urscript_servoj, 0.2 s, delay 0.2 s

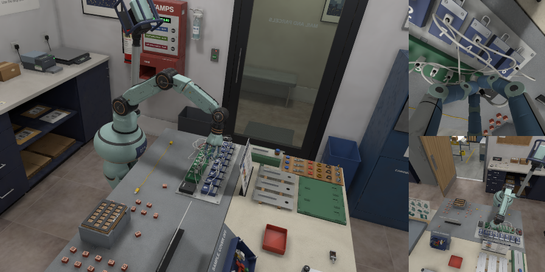R joints 10 41 71 -12 66 81, 587 -152 1032, -6 -20 -98, 9 -98 19, 5, tips 0 -6 142, 12 2 145, -13 3 145. Torso joints 315. Base. Camera 877 -1496 2023, -21 82 -53, 95 29 8
servoj([0.1694, 0.7185, 1.2314, -0.2090, 1.1488, 1.4098])
rq_move(246)
set_thumb([0.000, -0.006, 0.142])
set_index([0.012, 0.002, 0.145])
set_middle([-0.013, 0.003, 0.145])
set_torso([0.315])
set_base([0.000, 0.000, 0.0000])

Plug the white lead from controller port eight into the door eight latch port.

servoj([0.1813, 0.8743, 1.0856, -0.3840, 1.0729, 1.5826])
rq_move(230)
set_thumb([0.000, 0.002, 0.137])
set_index([-0.021, -0.007, 0.121])
set_middle([0.020, -0.007, 0.121])
